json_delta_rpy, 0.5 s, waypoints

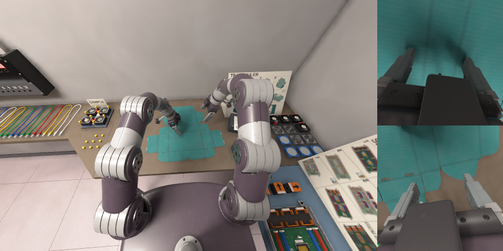R 551 -154 967, 13 35 -93, 99 0 13, 87. L 535 11 869, 0 -35 -94, -100 -1 0, 94. Base. Head -5 52. Camera 19 -9 1544, 61 -5 -79, -9 -100 0

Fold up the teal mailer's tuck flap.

{"right": {"position": {"x": -0.9, "y": 1.8, "z": 0.6}}, "left": {"position": {"x": -29.0, "y": 19.1, "z": -4.8}, "rotation": {"roll": 0.2, "pitch": 0.5, "yaw": -0.1}}, "base": {"forward": -0.1, "left": 0.0, "turn_left": 0.0}}
